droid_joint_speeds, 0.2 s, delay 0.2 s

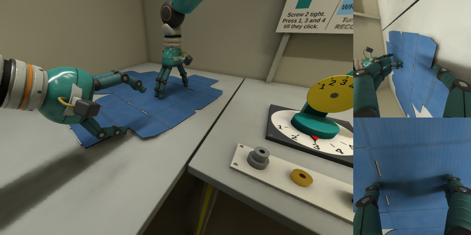R joints 102 66 -125 73 -58 52 102, 526 -412 836, 1 0 -100, 0 100 0, 126, tips 0 -75 145, 12 74 147, -12 74 147. L joints 68 27 -65 94 -106 38 165, 429 -175 886, 7 -81 -58, -5 58 -82, 87, tips 0 53 146, 12 -52 147, -12 -52 147. Torso joints 473. Base. Head -46 35. Camera 168 -62 1043, 57 -59 -57, -72 -70 0

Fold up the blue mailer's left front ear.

[0.00, 0.00, 0.00, -0.01, 0.00, 0.00, -0.01, 0.07, 0.000, 0.000, 0.000, 0.000, 0.000, 0.000, 0.000, 0.002, 0.005, -0.01, -0.03, -0.01, -0.04, -0.01, -0.01, -0.01, 0.30, 0.000, 0.000, 0.000, 0.000, 0.000, 0.000, 0.000, 0.000, 0.000, 0.000, 0.000, 0.000, 0.00, 0.00, 0.00]
